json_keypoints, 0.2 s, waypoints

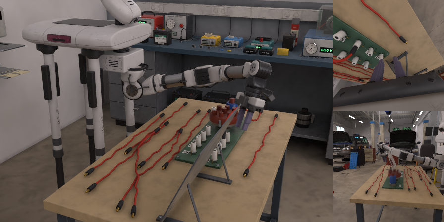R 829 -233 985, -18 -27 -95, 81 -59 1, 27. Base. Camera 1122 -1614 1566, -38 86 -35, 91 41 0
{"arm": {"points": [850.6, -201.1, 1098.5, 809.8, -219.6, 984.7, 847.9, -247.2, 985.3]}, "base": [0.0, 0.0, 0.000]}

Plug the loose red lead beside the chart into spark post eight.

{"arm": {"points": [867.4, -217.8, 1054.1, 831.9, -258.5, 944.4, 876.6, -273.2, 945.5]}, "base": [0.3, 0.5, 0.000]}
